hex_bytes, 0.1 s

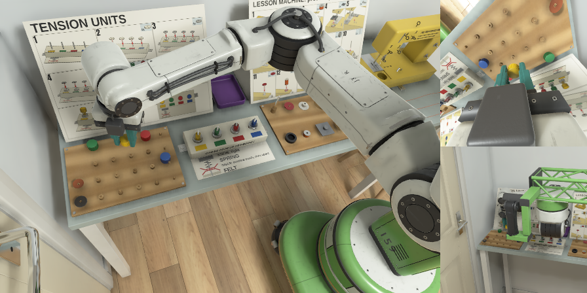R -156 615 406, -1 100 0, -100 -1 5, 25. Base. Camera 704, 10 83 54, 99 -12 0

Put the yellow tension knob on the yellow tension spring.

7D971A7F97FF8095E6CB5800800800
